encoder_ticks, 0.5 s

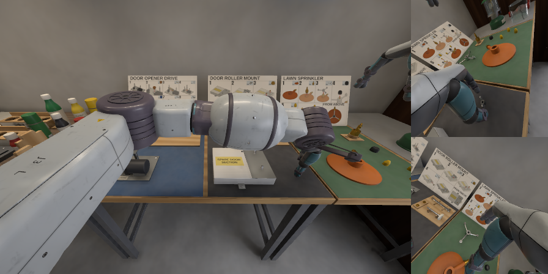R joints 105 78 -32 92 -100 91 -172, 683 -629 304, 0 0 -100, 100 0 0, 119, tips 21 -14 152, 30 130 154, 6 130 155. L joints 127 -4 -93 95 59 -62 58, 605 -406 34, 2 -3 -100, -64 76 -4, 31, tips 21 -22 153, 22 -94 155, 9 -54 93. Torso joints 283. Base. Head -5 34. Camera 265 -7 428, 82 -7 -57, -8 -100 0
3248,2939,1686,3093,913,3089,90,119,21,-14,152,30,130,154,6,130,155,3497,2006,987,3129,2718,1340,2708,31,21,-22,153,22,-94,155,9,-54,93,283,0,0,2048,1996,2440

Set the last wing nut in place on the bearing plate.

3247,2939,1686,3093,913,3088,90,119,21,-14,152,30,130,154,6,130,155,3475,2005,992,3129,2693,1329,2709,20,21,-28,153,22,-84,155,9,-54,93,283,0,0,2048,1995,2439
